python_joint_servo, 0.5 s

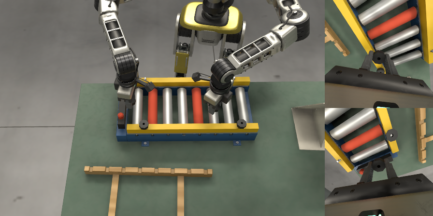R joints 103 33 -108 65 -76 85 -59, 564 -241 176, 0 0 -100, 100 -1 0, 32. L joints 104 13 -109 68 -71 81 -67, 531 63 168, 0 0 -100, -88 47 0, 32. Torso joints 417. Base. Camera 1223 9 1204, -53 -11 -84, -18 98 -1
right.servo_j([1.801, 0.572, -1.884, 1.136, -1.320, 1.484, -1.035])
right.gripper.move(0.032)
left.servo_j([1.819, 0.235, -1.910, 1.192, -1.237, 1.407, -1.169])
left.gripper.move(0.032)
torso.move(0.417)
base.move(0.000, 0.000, 0.000)

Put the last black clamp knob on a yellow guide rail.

right.servo_j([1.845, 0.717, -1.843, 1.472, -1.360, 1.508, -1.670])
right.gripper.move(0.000)
left.servo_j([1.819, 0.236, -1.910, 1.193, -1.237, 1.407, -1.168])
left.gripper.move(0.000)
